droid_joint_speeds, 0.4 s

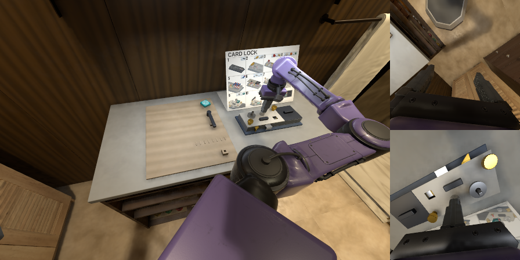R joints 89 132 95 96 -52 -114 57, 151 -702 76, 1 -2 -100, 82 57 0, 0. L joints 148 49 57 115 93 109 -160, 407 194 228, 0 -1 -100, 0 100 -1, 94. Torso joints 697. Base. Head -53 49. Camera 95 -56 550, 39 -52 -76, -80 -60 0

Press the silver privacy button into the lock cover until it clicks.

[-0.11, 0.03, 0.18, 0.04, 0.14, -0.12, 0.08, 1.00, 0.02, 0.04, -0.01, 0.02, -0.01, 0.01, -0.02, 0.00, -0.001, 0.000, 0.000, 0.000, 0.00, 0.00]
